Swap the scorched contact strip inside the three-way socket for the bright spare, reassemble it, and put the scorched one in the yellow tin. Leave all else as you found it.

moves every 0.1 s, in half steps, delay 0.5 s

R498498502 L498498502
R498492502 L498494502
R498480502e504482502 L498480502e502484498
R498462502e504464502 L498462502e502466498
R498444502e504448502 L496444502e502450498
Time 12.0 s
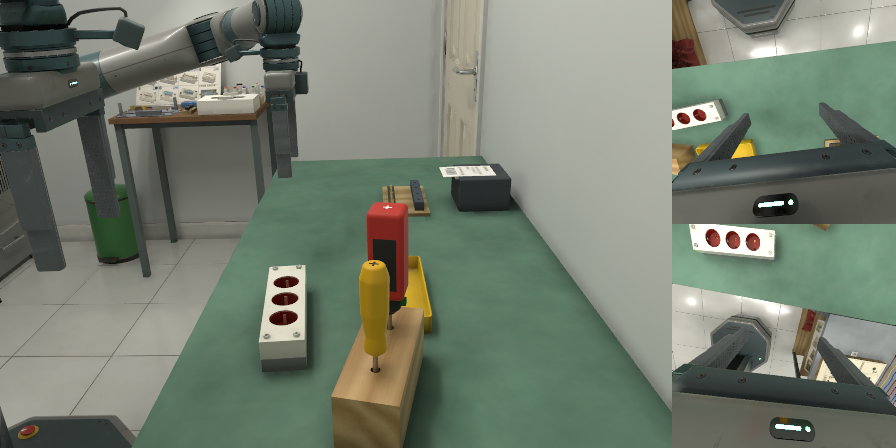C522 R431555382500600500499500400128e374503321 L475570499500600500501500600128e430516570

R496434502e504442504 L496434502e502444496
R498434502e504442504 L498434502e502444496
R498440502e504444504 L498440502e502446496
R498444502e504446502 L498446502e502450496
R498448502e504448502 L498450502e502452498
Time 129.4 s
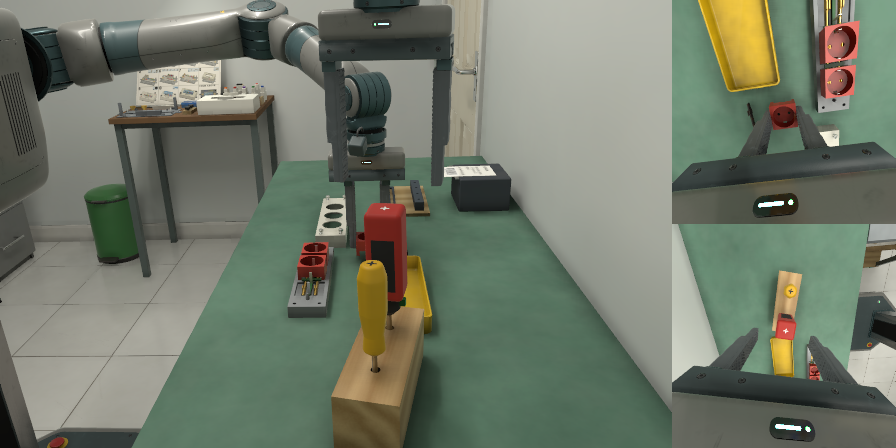C522 R513545392500600500403500526094e438477351 L510602478500600500400500505044e461510544

L426500397e507490426
L428500401
L436500415
L451500434
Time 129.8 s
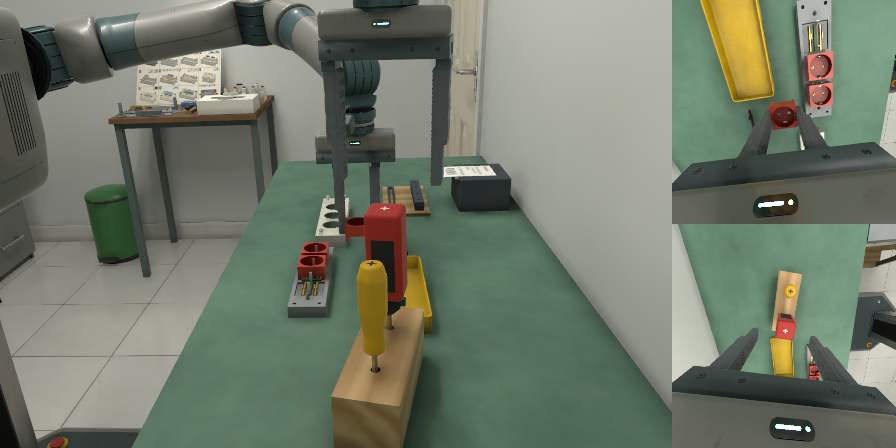C522 R513545392500600500403500526094e438477351 L503593467500600500400500505044e462503537

L466502457
L481500479
hold
hold
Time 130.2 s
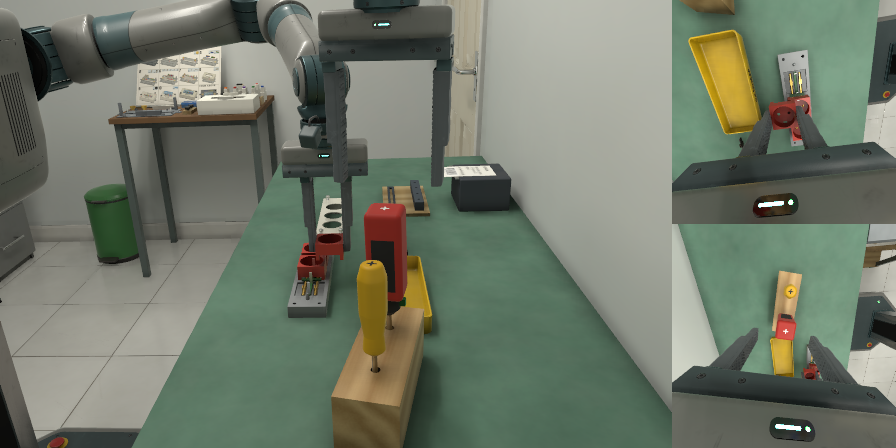C522 R513545392500600500403500526094e438477351 L491593449500600500400500505044e463501525

hold
hold
hold
hold
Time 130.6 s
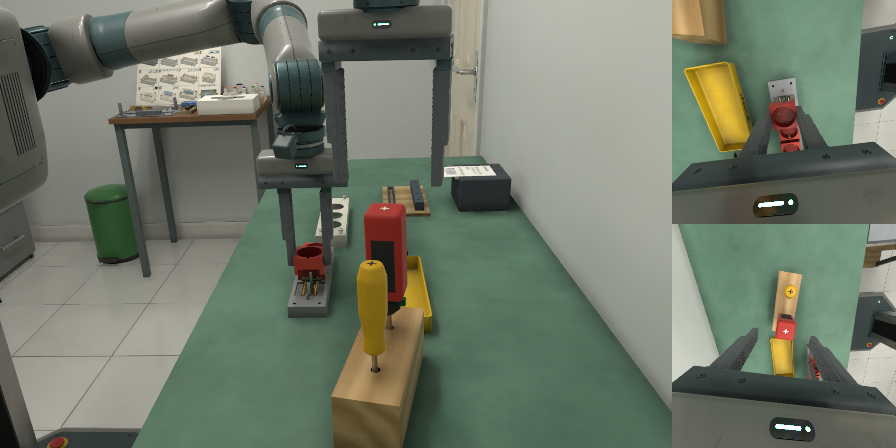C522 R513546392500600500403500526094e438477351 L486593442500600500400500505044e463501520

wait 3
L498510502496500494500
L496522502490500490500
L496530504487500489500
L496530506488500491500
L498526504
L498522502
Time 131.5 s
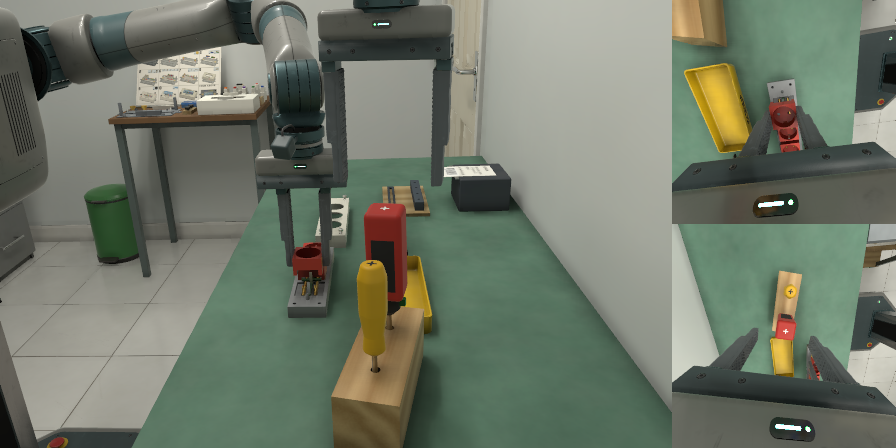C522 R513546392500600500403500526094e438477351 L486593442500600500400500505044e463501520

L500516500
L498512500
L496506502e500500496
L494502506e500494494
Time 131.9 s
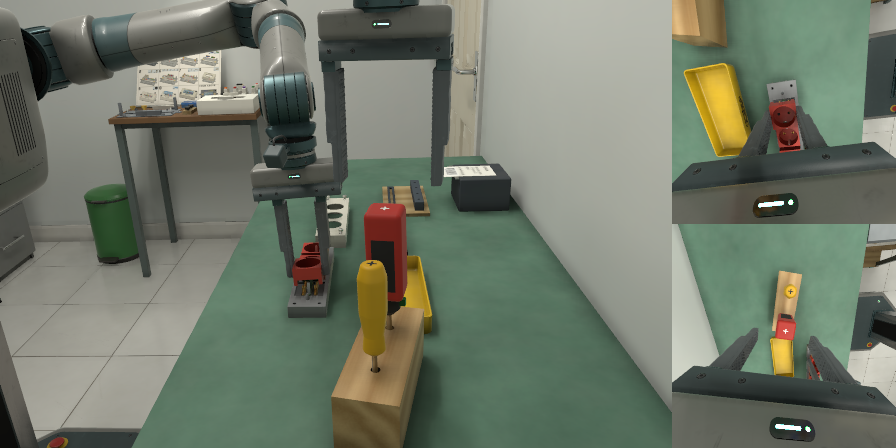C522 R513545392500600500403500526094e438477351 L485599442506600494400507505044e463504525

L496500506504500504500
L496502504508500508500
L500506500512500509500
L500506498510500510500
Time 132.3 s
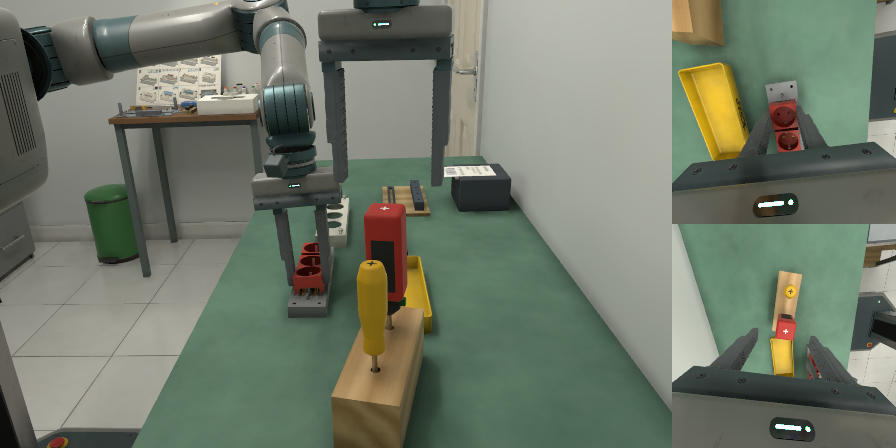C522 R513546392500600500403500526094e438477351 L486602442507600493400507505044e463506525

hold
L498500500504500502500
hold
hold
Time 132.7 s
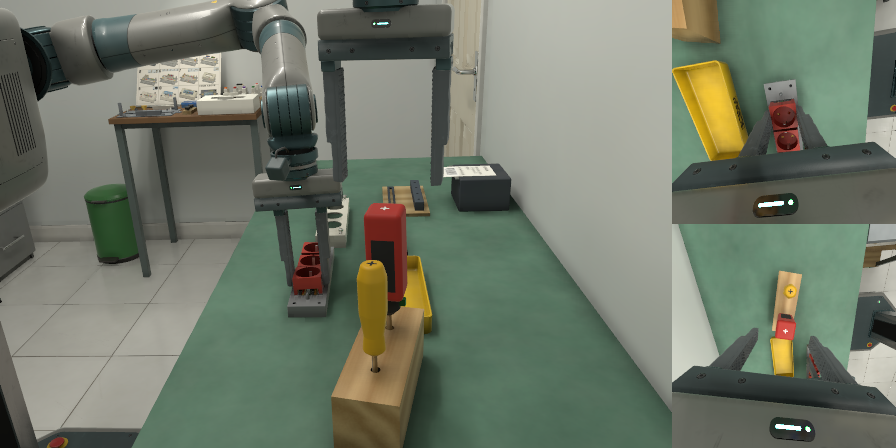C522 R513545392500600500403500526094e438477351 L485603442503600497400503505044e463505522

L498500502
hold
L498500502498500500511
hold
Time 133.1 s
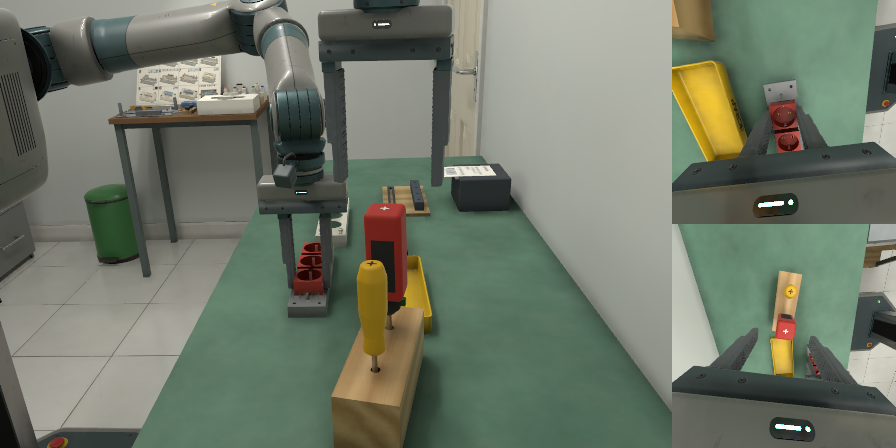C522 R513546392500600500403500526094e438477351 L485603442500600500400500505044e464506519

hold
hold
L498486502
L498464502
L499446514
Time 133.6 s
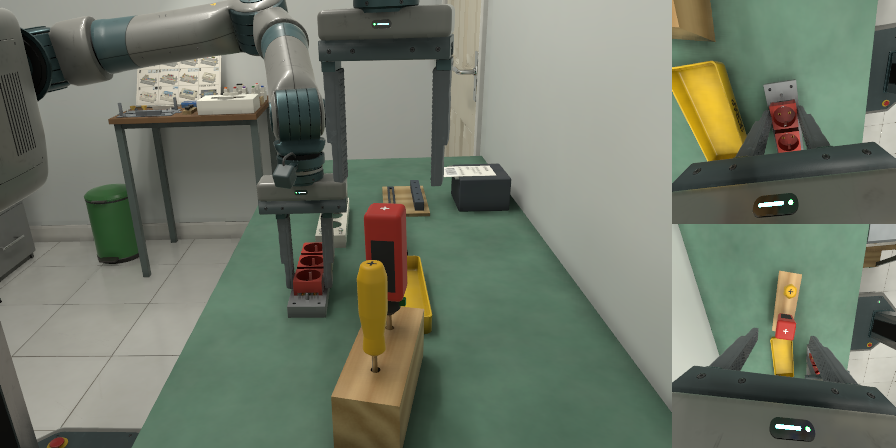C522 R513545392500600500403500526094e438477351 L485603442500600500400500505055e464506519

L502436538
L507446568
L510464598e490474583
L513482620500500500526
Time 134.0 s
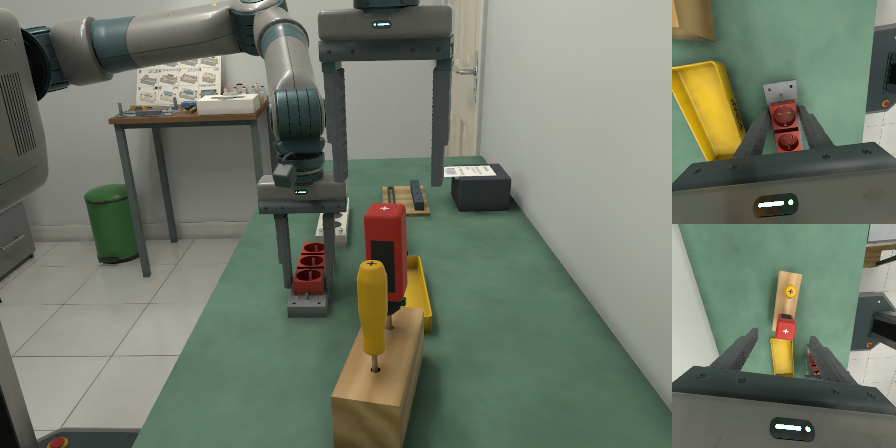C522 R513546392500600500403500526094e438477351 L485602442500600500400500505055e464506520

L513490628
L514494630
L514496630502500502500
L514494630e468500601
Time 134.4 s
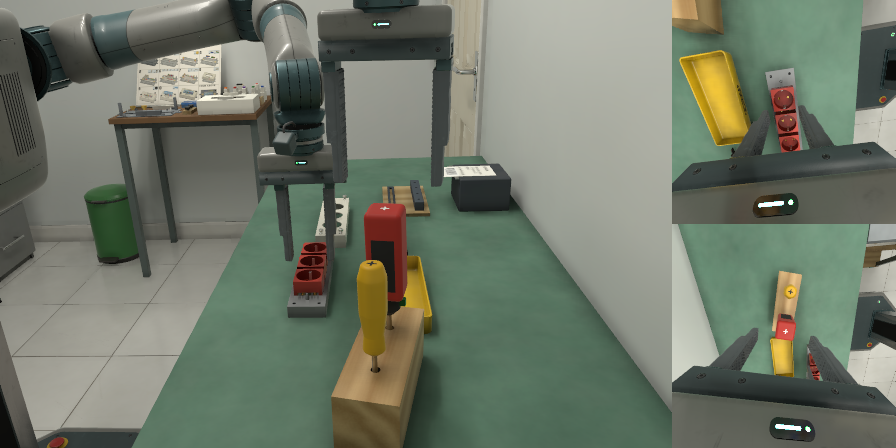C522 R513545392500600500403500526094e438477351 L486593449501600499400501505055e462501526

L514494630e464498598
L513494628e462498592
L513494628
L513494624
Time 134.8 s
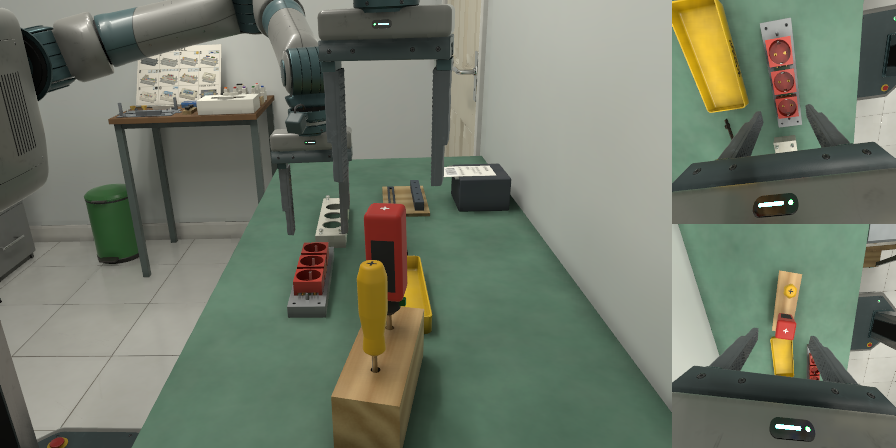C522 R513545392500600500403500526094e438477351 L489591474501600499400501505081e458498550

L511494618500498500500
L510496600
L507496578
L504496550502500500500
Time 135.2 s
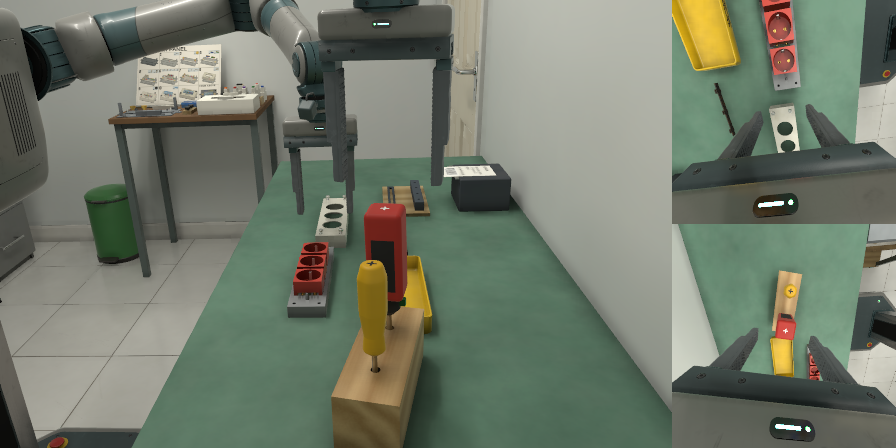C522 R513545392500600500403500526094e438477351 L492591496500600500400500505081e450498567

L501496526
L500498510
hold
hold
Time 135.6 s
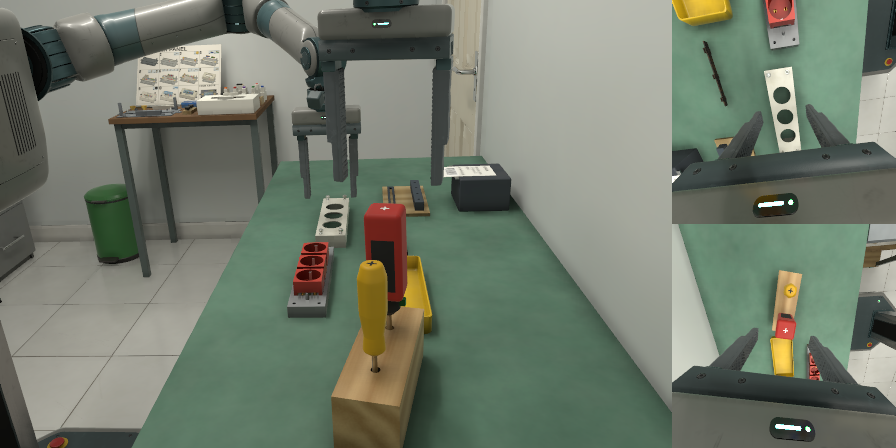C522 R513545392500600500403500526094e438477351 L493590513500600499400500504081e444499578

hold
hold
hold
L498496498
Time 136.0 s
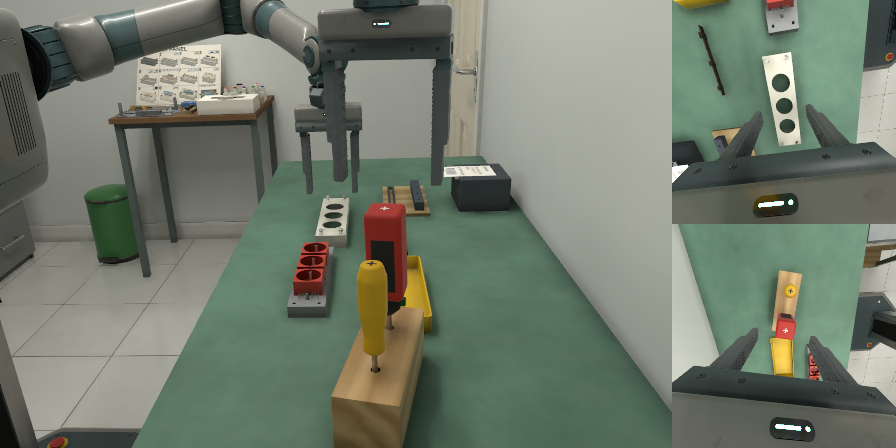C522 R513545392500600500403500526094e438477351 L494590518500600500400500504081e442500582

hold
hold
L498498498
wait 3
L496516500e506506494
L496534502e508514494
L496550502
L498556502
L498558500
L498554500
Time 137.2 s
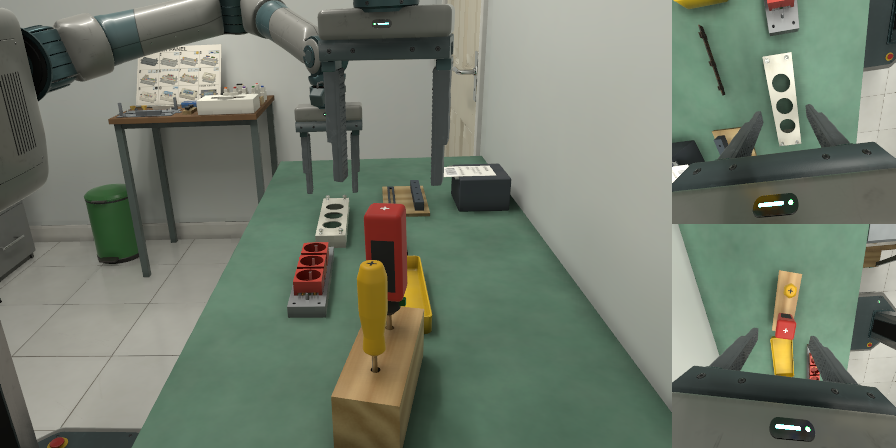C522 R513545392500600500403500526094e438477351 L494590517500600500400500504081e442500582

L498544498
L498534498
hold
L498508500
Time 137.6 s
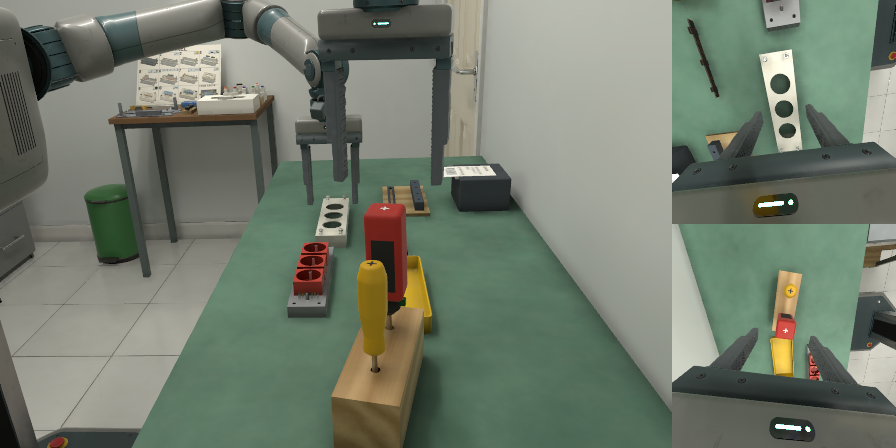C522 R513545392500600500403500526094e438477351 L494597518500600500400500504081e443503581

hold
hold
L496498500500500500460
L498498500500500500460
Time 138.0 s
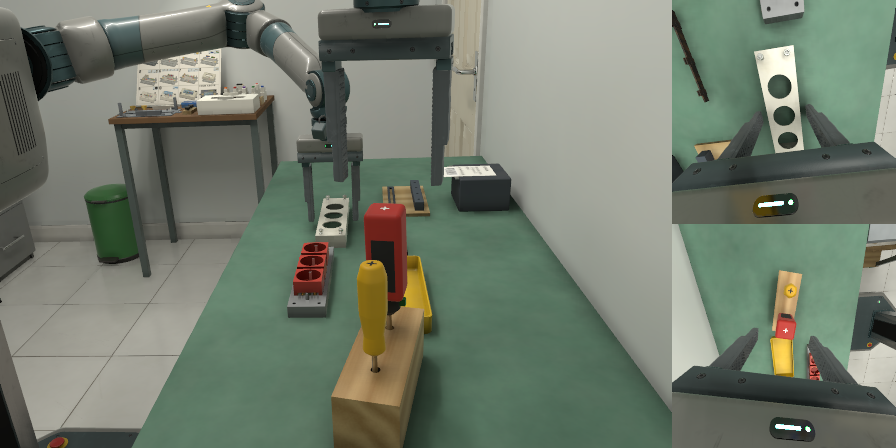C522 R513545392500600500403500526094e438477351 L494607518500600500400500504081e444508580

L498498500500500500460
L498498498500500500490
L498496498500500500490
L498484498500500500490
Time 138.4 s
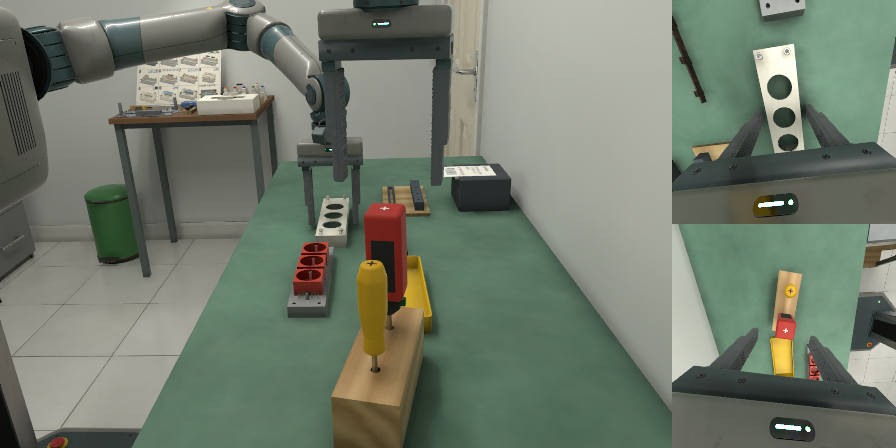C522 R513545392500600500403500526094e438477351 L494607518500600500400500504081e444508580

L498468500e500480496
L498446500
L498430498
L495424482
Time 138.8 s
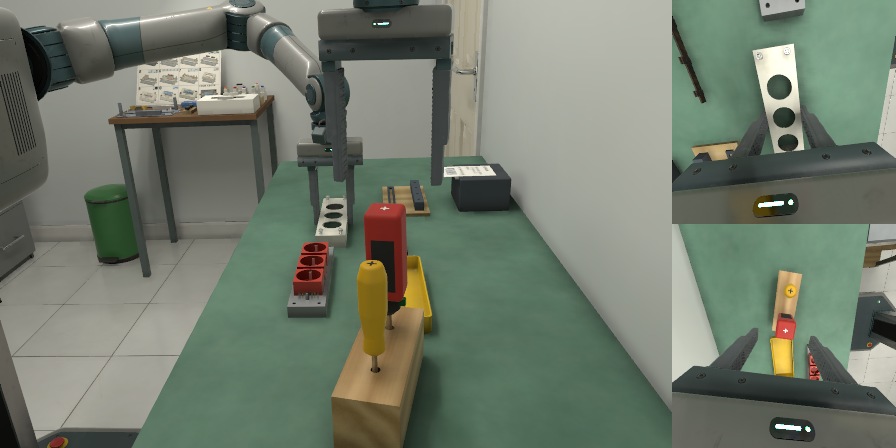C522 R513545392500600500403500526094e438477351 L494607518500600500400500504058e444509580

L492428460
L487450426
L484472397e541482428
L479492377e548488412
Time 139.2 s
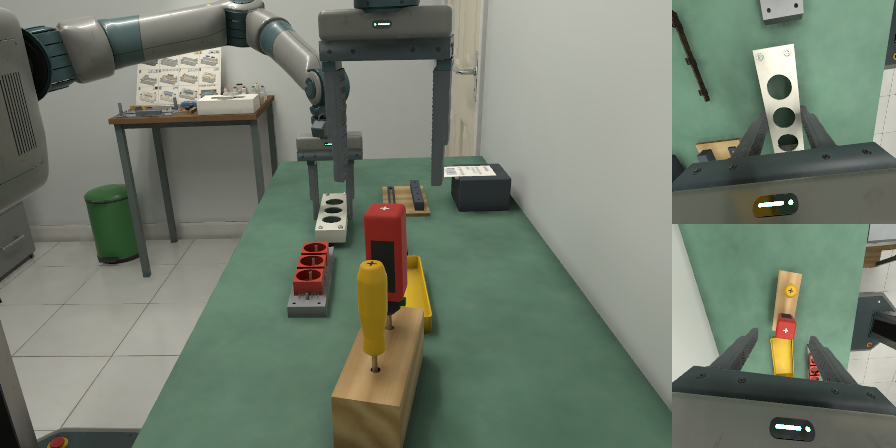C522 R513546392500600500403500526094e438477351 L494603518500600500400500504058e444506581

L478496369e550492402
L476498367e546494400
L478498371
L479500377
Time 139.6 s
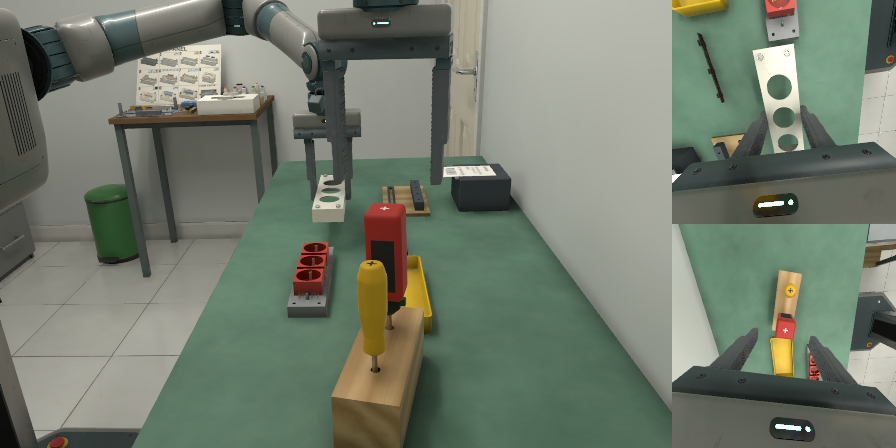C522 R513545392500600500403500526094e438477351 L493591512500600500400500504058e444500578

L481500385
L484498407
L487498428
L490498460
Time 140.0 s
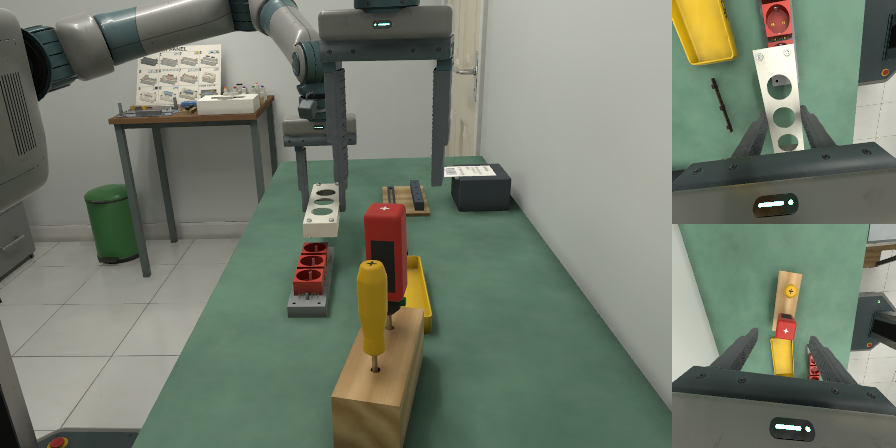C522 R513546392500600500403500526094e438477351 L490591490500600500400500504058e453497562

hold
hold
hold
hold
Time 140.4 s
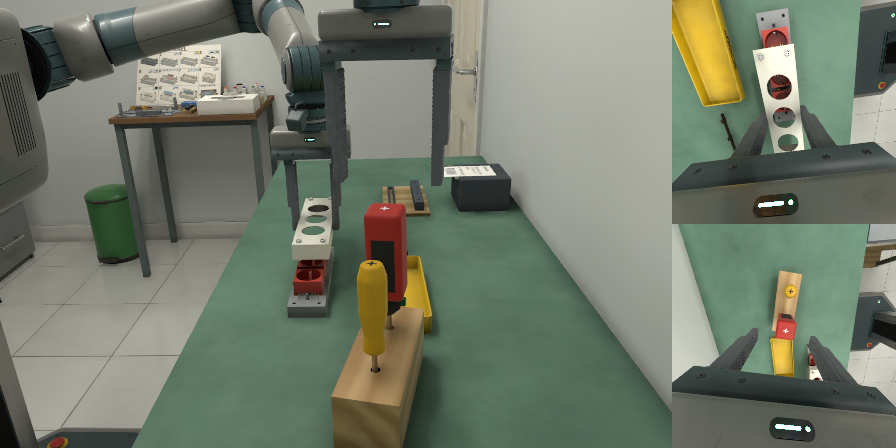C522 R513546392500600500403500526094e438477351 L487591470500600501400500504058e459498546

hold
hold
hold
hold
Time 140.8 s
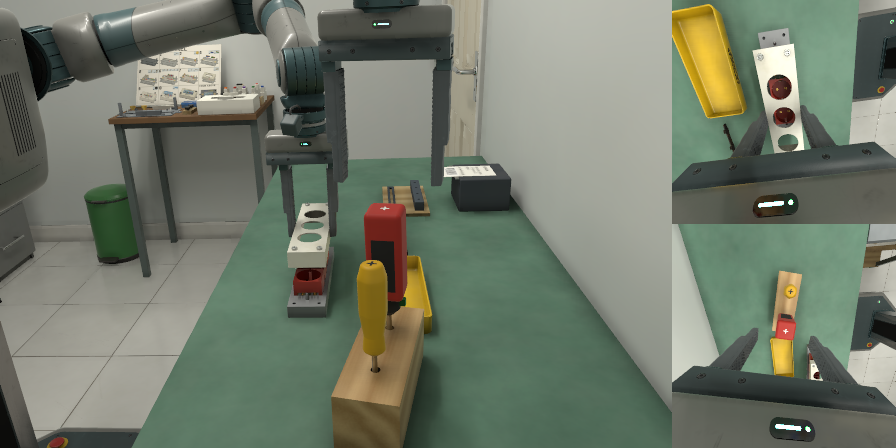C522 R513545392500600500403500526094e438477351 L486591464500600500400500504058e460498542

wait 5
L498498502
R496508500 L498498492
R494528498 L497500470e507500466
R494556496 L496504450
R494584496502500500500 L494514444
R498602498e514548489 L496522456500500498500
R498608500 L497528476
R498602504502500498500 L498528492
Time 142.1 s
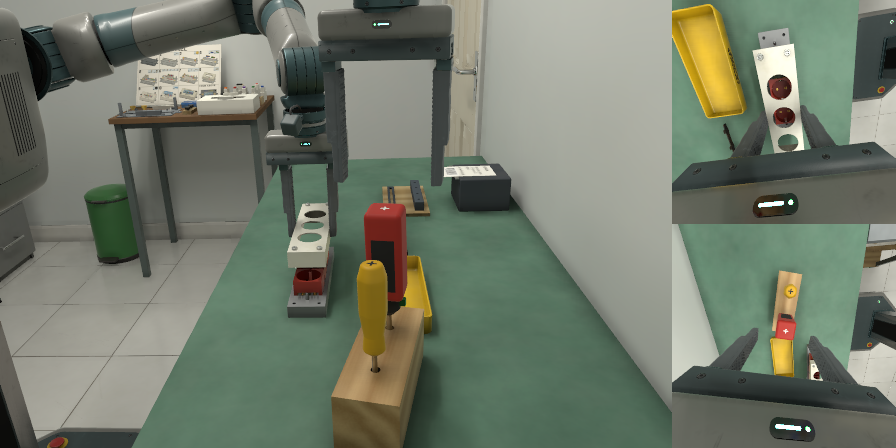C522 R513546392500600500403500526094e438477351 L486591464500600500400500504058e460498541

R496586504 L498528502
R498566502 L498524502
R498548502 L496518502
R498532502 L498514500
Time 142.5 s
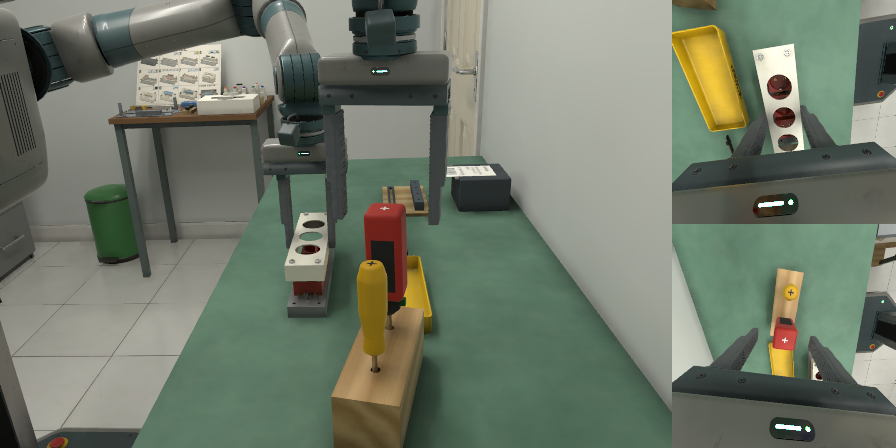C522 R512559391500600501403500526094e439483348 L486593456500600500400500504058e461499533

R498516502 L498516502
L498514502
hold
hold
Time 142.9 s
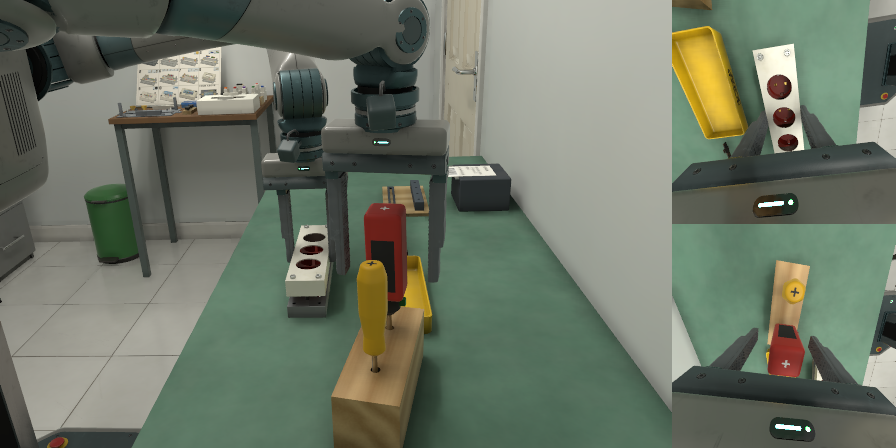C522 R513575392501600501403500526094e441490346 L486599455501600500400501504058e462502532

hold
R498498500500500500460
R498498500500500500460
R498498502500500500460
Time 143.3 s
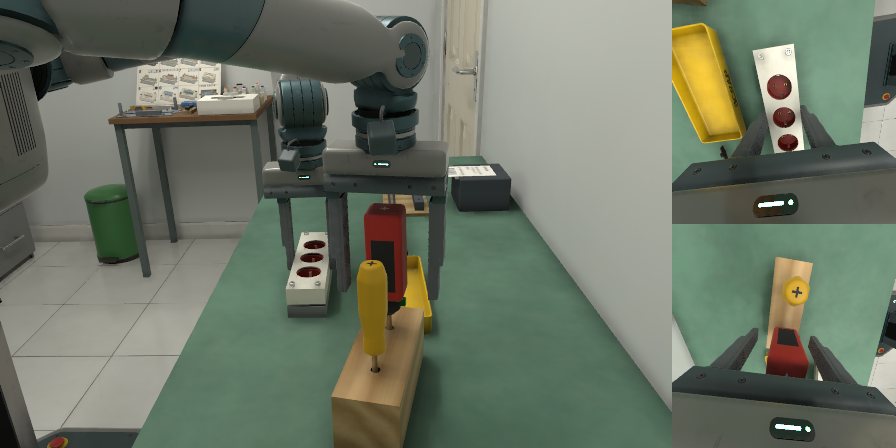C522 R513579392501600502403500526094e441492346 L486602455501600500400501504058e463505531

R496498502500500500460
R496498502500500500490
R496498502500500500490
R498490502500500500490
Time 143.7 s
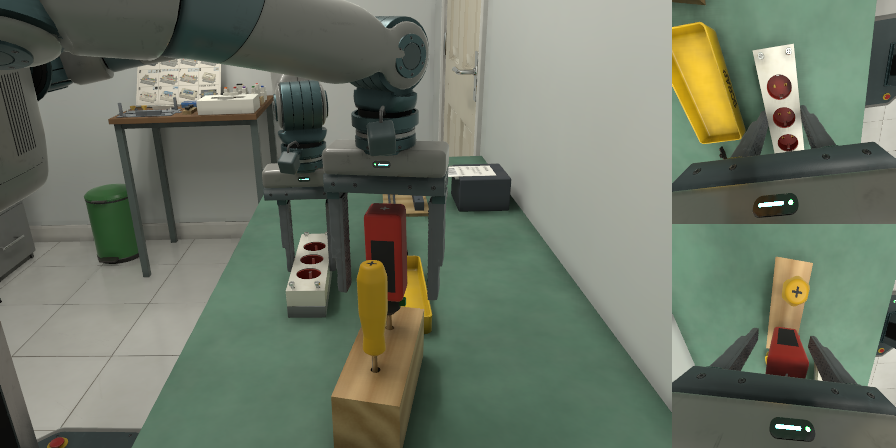C522 R513579392501600502403500526080e441493346 L486602455501600500400501504058e463505531

R498474502498500502500
R498456504
R498440504 L498498502
R498426504498500500500e499468516
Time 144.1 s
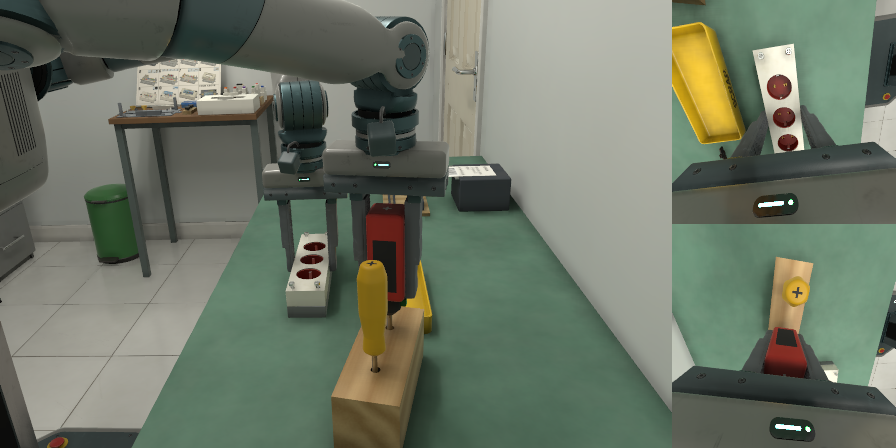C522 R513579391501600502403501526042e441493346 L486602455501600500400501504058e463505531

R498414502e497460518
R498412502
R498424502
R496444502
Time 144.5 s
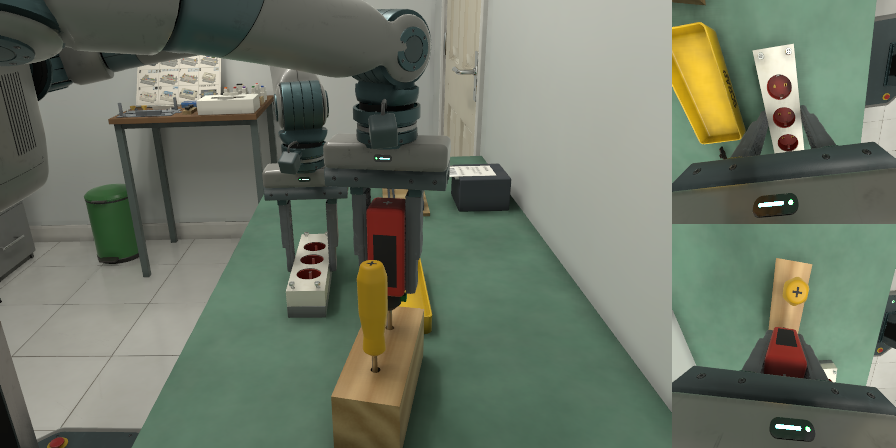C522 R513576392500600501403500526042e441490347 L486602455500600500400500504058e463505531

R496468502
hold
hold
hold
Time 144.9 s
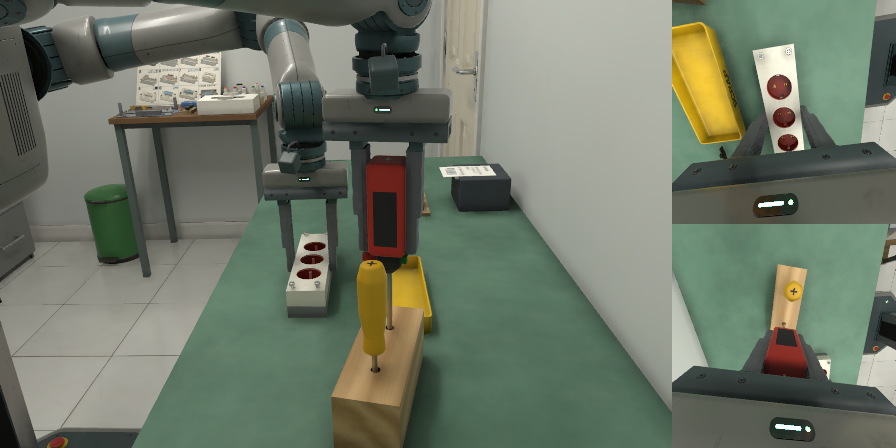C522 R513564392500600500403500526042e440484348 L486602455501600500400501504058e463505531

R494494506500492500500 L498498500500500500528
R489492513500484500500
R483490521500474498500
R477488525500466498500
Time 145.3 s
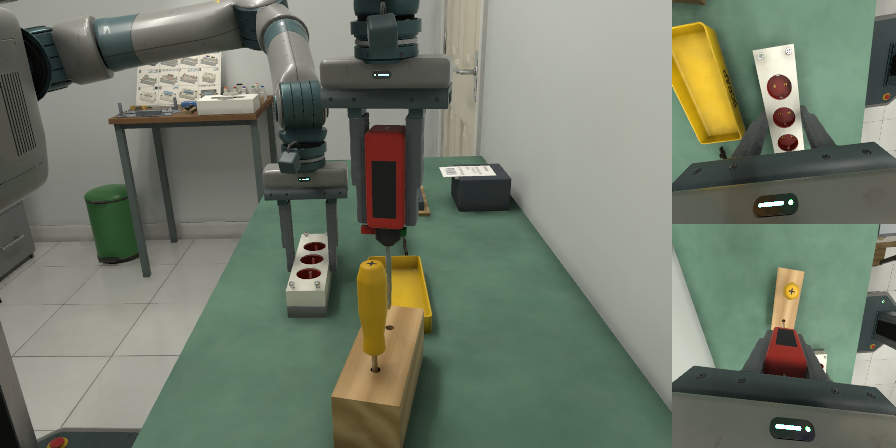C522 R513557392500600500403500526042e439482349 L486602455501600500400501504058e463505531

R473486531500460500500
R471486531500456502500 L498498504498500500500
R471488533500454502500 L498500508492500500500
R473490533500454500500 L499502512482500501500
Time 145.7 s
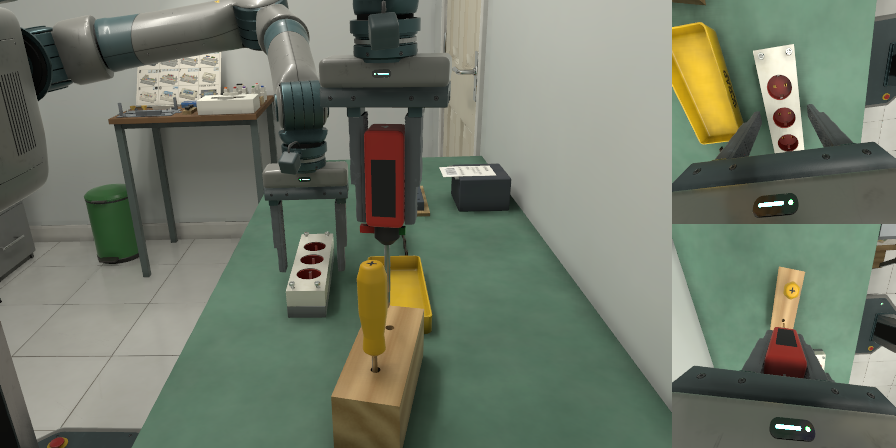C522 R512557393500600500402500522042e439481349 L486602454500600500400500504086e463505531

R473490533500454500500e502498506 L499504520472500501500
R473490531500456500500e502498506 L499504526462500502500
R473490531500456500500e504498508 L499502530456500502500
R473492531500456500500e504500508 L499502532452500502500
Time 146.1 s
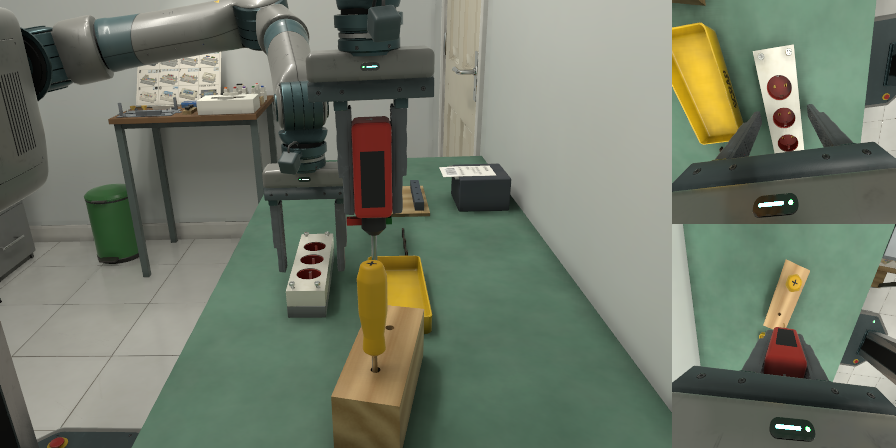C522 R508555397500600500400500499042e438481348 L486602454500600500400500504086e463505531

R475492529500454500500 L501500532452500502500
R475494529500454500500 L501500530452500502500
R473496531500454500500 L499500530452500502500e448570604
R469498533500454500500 L499500532452500504500
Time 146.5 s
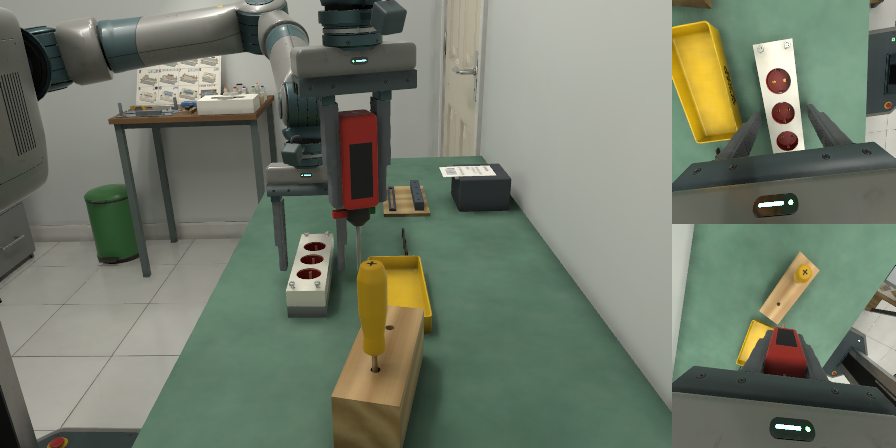C522 R504554402500600501404500472042e438480348 L486603457500599486400500504086e461509544

R467498535500454500500 L499498532452500504500
R467500535500456500500 L499498534452500502500
R467502535500456502500 L501496534450500502500
R469506533500456502500 L501496534452500502500
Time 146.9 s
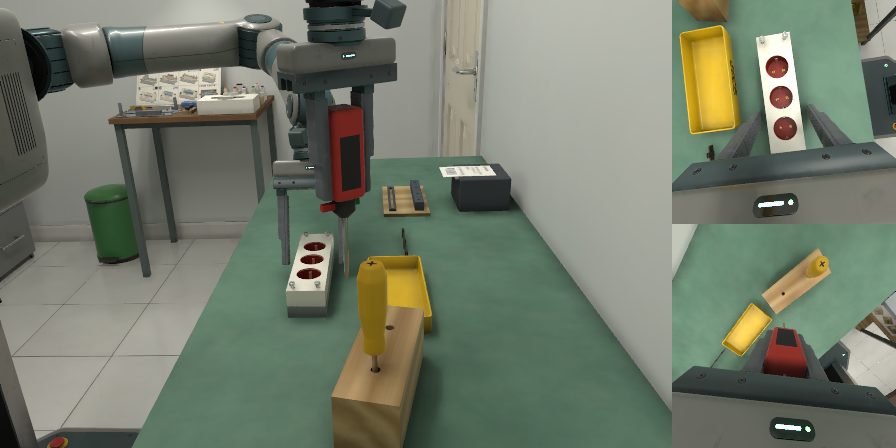C522 R500554407500600500415500447042e438480348 L486604462499591459400501504086e454519565

R469508531500454500500 L501496530456500502500
R471508531500454500500e509506512 L499498524462500502500
R471508529500454500500 L499504512474500501500
R471508529500456500500 L498510504484500501460
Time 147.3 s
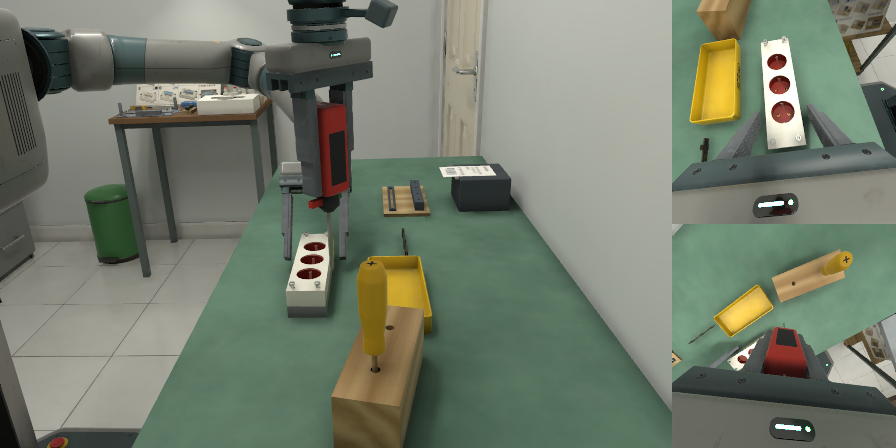C522 R494554414500600500436501423042e439481349 L486604469497573432400500505086e440536584

R471510529500456500500 L498510498492500500460
R473514529500456500500 L498506496498500500460
R473516531500462500500 L496504498500500500490
R473520531500470500500 L496504498500500500490
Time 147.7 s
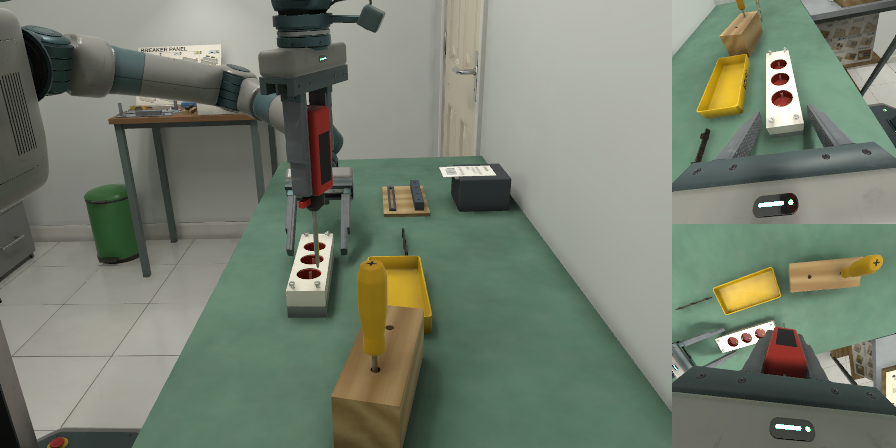C522 R490556419500600500456500410042e439482350 L487603473496556417400500505086e433547590

R473526531500482500500 L496504498500500500490
R473530527
R479522519
hold
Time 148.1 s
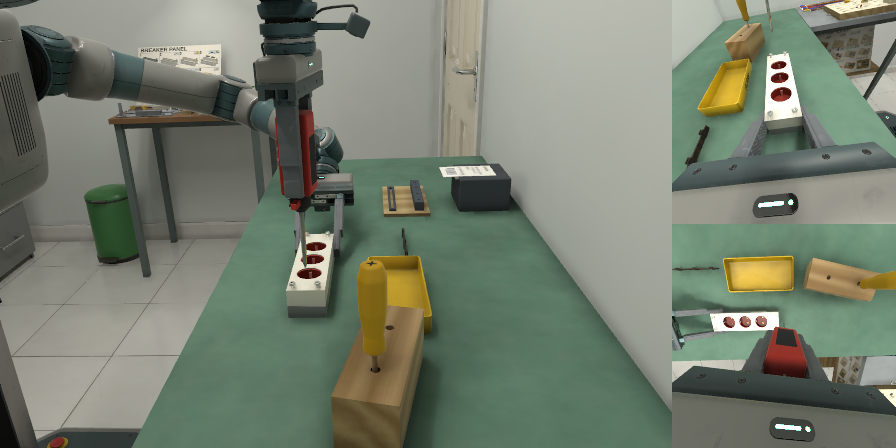C522 R485558424500600500482500402042e441483352 L487604474496550414400500505058e430551591

hold
hold
hold
hold
